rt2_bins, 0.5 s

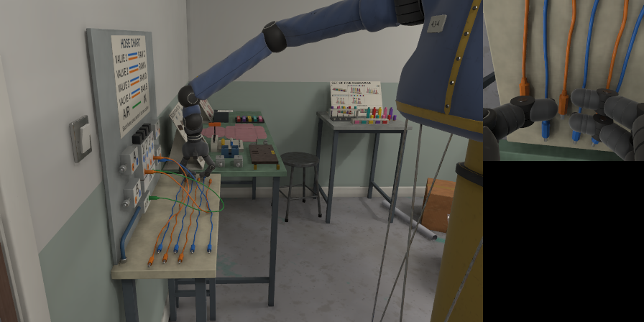R 698 -730 27, -7 -16 -98, 98 -19 -4, 13, tips 0 -18 159, 15 17 160, -15 17 160. Base. Camera 870 773 606, -22 -92 -32, -97 23 1

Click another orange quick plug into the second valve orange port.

0 127 126 122 126 123 126 233 128 128 128 128 128 128 128 128 128 128 128 128
